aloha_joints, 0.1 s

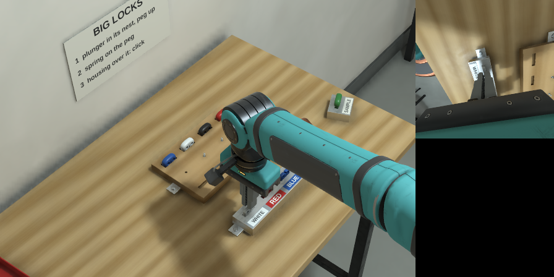R joints -7 -9 119 0 69 74, 542 61 59, 0 0 -100, 92 40 0, 3. Camera -210 479 1141, 63 -28 -72, -43 -90 -3
[-0.127, -0.154, 2.085, -0.004, 1.208, 1.286, 0.03]

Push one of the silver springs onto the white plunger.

[-0.128, -0.152, 2.088, -0.004, 1.202, 1.287, 0.00]
